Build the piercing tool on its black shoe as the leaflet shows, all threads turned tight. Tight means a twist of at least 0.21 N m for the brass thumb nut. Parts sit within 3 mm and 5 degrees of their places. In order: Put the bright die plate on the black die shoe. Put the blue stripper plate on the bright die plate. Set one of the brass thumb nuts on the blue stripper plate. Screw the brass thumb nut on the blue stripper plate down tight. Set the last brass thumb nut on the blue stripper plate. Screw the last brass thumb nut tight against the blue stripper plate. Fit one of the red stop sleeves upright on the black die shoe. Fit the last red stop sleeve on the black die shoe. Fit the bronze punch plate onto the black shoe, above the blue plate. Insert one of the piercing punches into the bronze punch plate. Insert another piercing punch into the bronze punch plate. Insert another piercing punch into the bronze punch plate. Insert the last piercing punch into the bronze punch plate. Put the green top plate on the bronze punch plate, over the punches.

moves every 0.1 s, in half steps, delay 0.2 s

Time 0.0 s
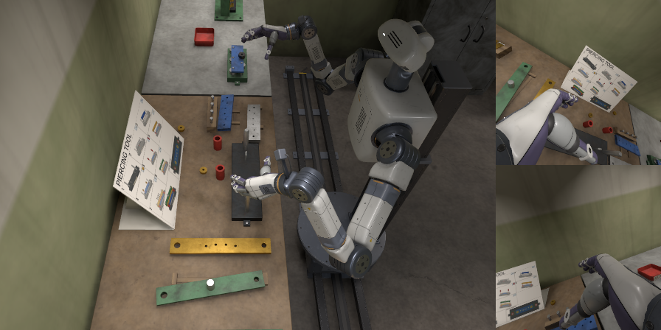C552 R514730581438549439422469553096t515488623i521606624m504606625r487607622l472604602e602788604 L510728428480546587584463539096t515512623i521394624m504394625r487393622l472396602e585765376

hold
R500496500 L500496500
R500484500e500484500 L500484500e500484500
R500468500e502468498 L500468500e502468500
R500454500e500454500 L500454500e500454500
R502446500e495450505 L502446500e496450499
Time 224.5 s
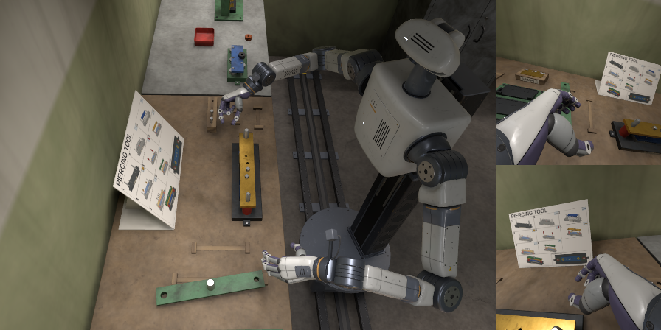C552 R488767519483570430403500524014t515526624i515568626m506543574r490540566l479539559e589748591 L531754375472565571593500536070t515496624i521410625m504410626r487411622l472408608e642761351

R466526587502532500500
R466524587502532500500
R468528583502532500500
R468530577500530500500
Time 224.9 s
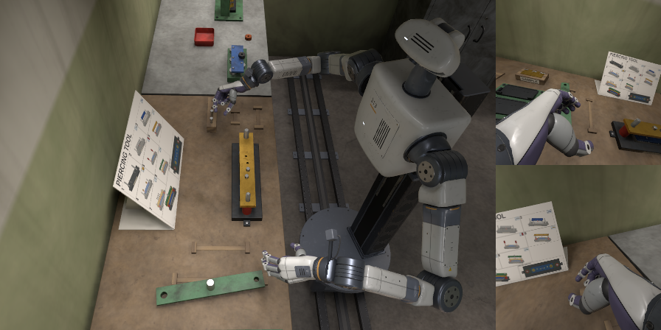C552 R481772535469570435410500543014t515526624i515568626m506543574r490540566l479539559e593751589 L531754375472565571593500536070t515496624i521410625m504410626r487411622l472408608e642761351

R474530558500524500500
R480528539500518500500
R488524520502510500500
R493516507
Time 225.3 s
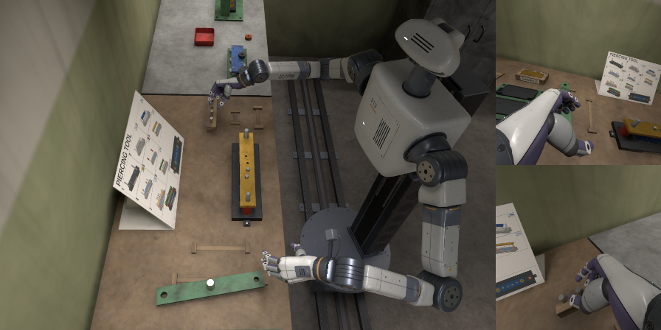C552 R475778550457570442420500559014t515526624i515568626m506543574r490540566l479539559e595757586 L531754375472565571593500536070t515496624i521410625m504410626r487411622l472408608e642761351

hold
R500502500500502500500
hold
hold
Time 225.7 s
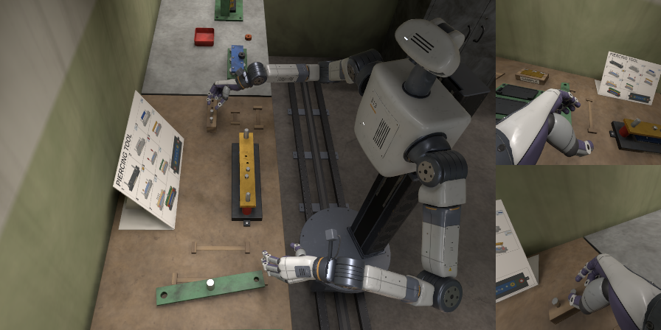C552 R473781552456570444421500562014t515526624i515568626m506543574r490540566l479539559e594759584 L531754375472565571593500536070t515496624i521410625m504410626r487411622l472408608e642761351

R498506498
R499514494
R498524491
R495530493
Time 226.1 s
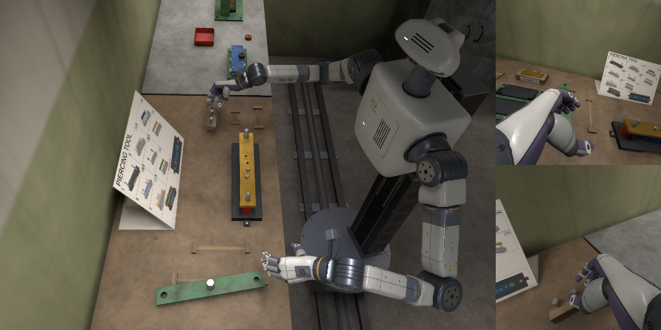C552 R473781551455570444422500562014t515526624i515568626m506543574r490540566l479539559e594759583 L531754375472565571593500536070t515496624i521410625m504410626r487411622l472408608e642761351

R495524495
R497514495
hold
hold
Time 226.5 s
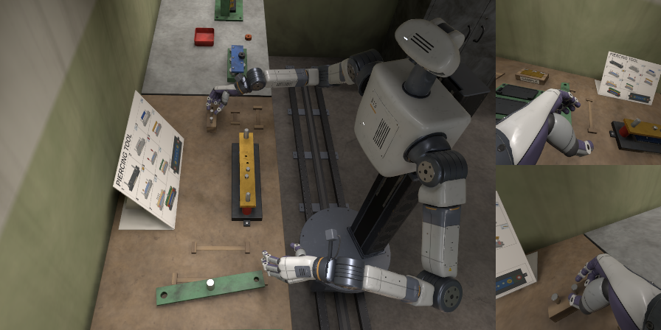C552 R472786550455570444422500562014t515526624i515568626m506543574r490540566l479539559e594762581 L531754375472565571593500536070t515496624i521410625m504410626r487411622l472408608e642761351

hold
Rt500505500i500494500
hold
Rt500505500i501493500
Rt500504500i501493500
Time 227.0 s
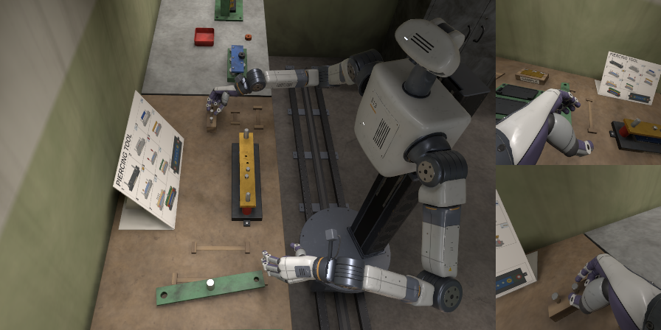C552 R472787550455570444422500562011t515528624i515565626m506543574r490540566l479539559e594762580 L531754375472565571593500536070t515496624i521410625m504410626r487411622l472408608e642761351

Rt500504500i501493500
Rt500504500i501493500
Rt500502499i500496498
Rt500507498i501492497m500500498r500500499l500500499
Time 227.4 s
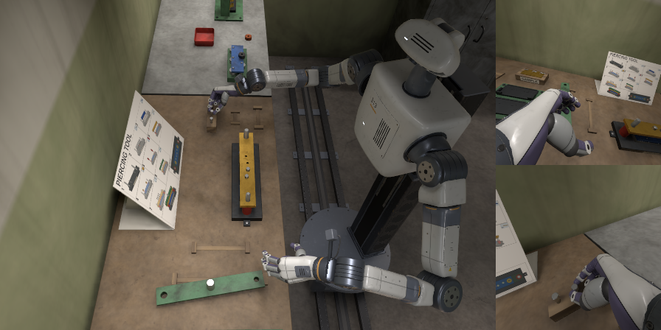C552 R472787550455570444422500562003t515532625i516558627m506543574r490540566l479539559e594762580 L531754375472565571593500536070t515496624i521410625m504410626r487411622l472408608e642761351

R500502500t501511496i502488495m500500497r500500497l501500497
Rt501512496m500500497
R500498500t501513496i502488496m500500497r500500497
R500492500m500500497r500500497l501500498
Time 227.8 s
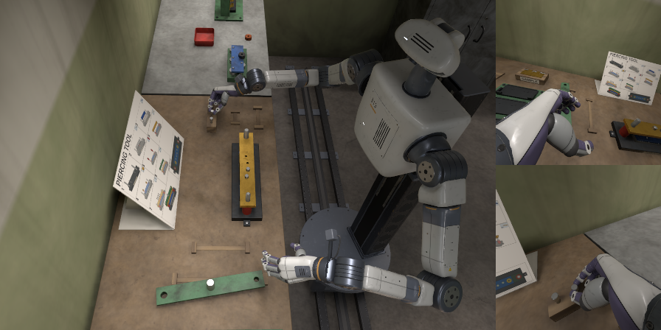C552 R472787550455570444422500562002t515533624i516557626m506543572r490540564l479539558e594762580 L531754375472565571593500536070t515496624i521410625m504410626r487411622l472408608e642761351

R500488500t502512497m500500497l500500498
R500486500m500500497r500500497l500500498
R500488500m500500497r500500497l500500498
hold
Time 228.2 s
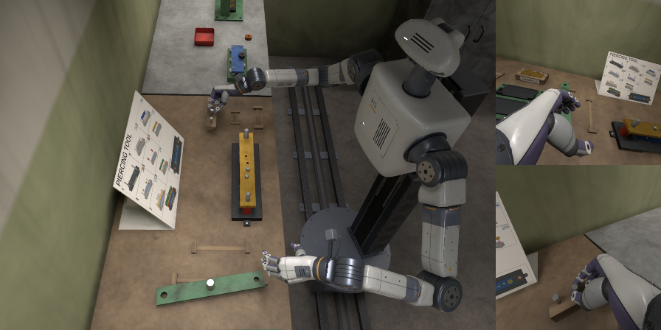C552 R472785550455570444422500562002t515534624i516557626m506544569r490540561l479539555e594762580 L531754375472565571593500536070t515496624i521410625m504410626r487411622l472408608e642761351

Rm500500497r500501498l500501498
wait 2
R500502500m500501498r499501499l500501499
R500506500
R500510500498500500500
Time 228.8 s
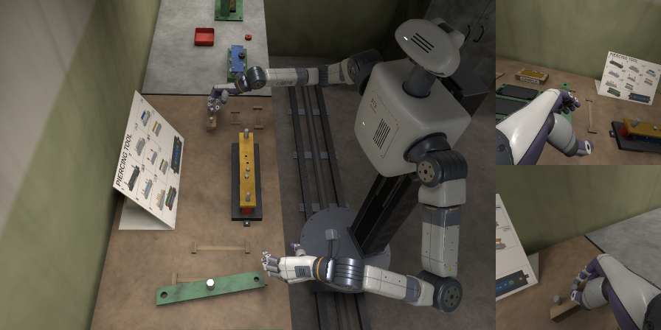C552 R472784550455570444422500562002t515534624i516557626m507544564r490541558l479540552e594762581 L531754375472565571593500536070t515496624i521410625m504410626r487411622l472408608e642761351

R500514500r500501499l500501499
R502512500
R502508502
hold
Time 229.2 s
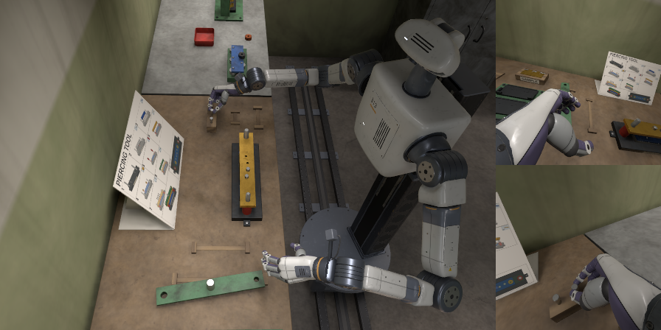C552 R472786550455569444422500562002t515534624i516557626m507545563r490542557l478541552e594762580 L531754375472565571593500536070t515496624i521410625m504410626r487411622l472408608e642761351

hold
hold
Rt501506498i501493498
Rt499500500i500499500
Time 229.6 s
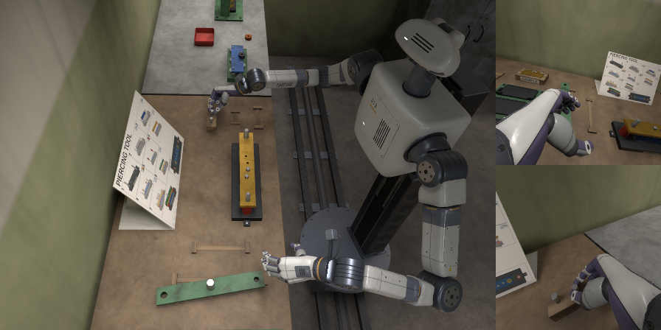C552 R472787550455569444422500562002t515534624i516557626m507545563r490542556l478542551e594762580 L531754375472565571593500536070t515496624i521410625m504410626r487411622l472408608e642761351

Rt500498500i500502500
Rt500496500i500504500
Rt500491500i499511499m500500502r500499502l500499501
Rm500500504r500497503l501498505
Rt500497500i499506499m500499504r500499506l500499503
Rm500499507r500499504l501499505
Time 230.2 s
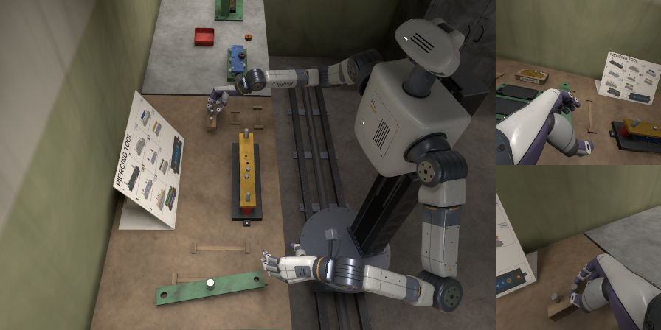C552 R472787550455569444422500562013t515527624i516565626m507545564r490541557l478541552e594762580 L531754375472565571593500536070t515496624i521410625m504410626r487411622l472408608e642761351

R500498500i500499500r500500503l501499504
R502492500m500501504r500500502
R504482503m500500502r500500502l500499502
R505472507m499500502r500500502l500500502
